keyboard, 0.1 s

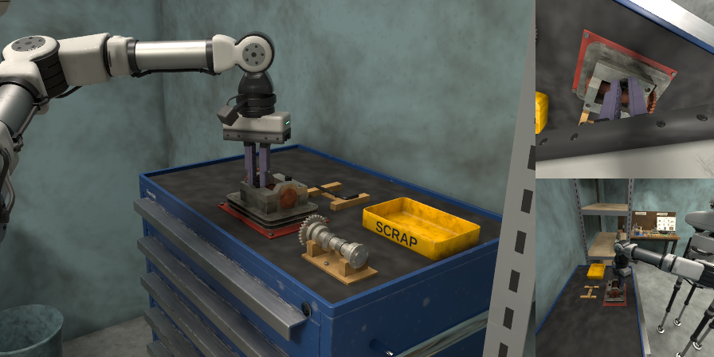R -20 316 928, 1 100 0, -94 1 34, 12. Base. Camera 1357, 0 32 95, 100 1 0

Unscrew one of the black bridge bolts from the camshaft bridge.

> q13 x12
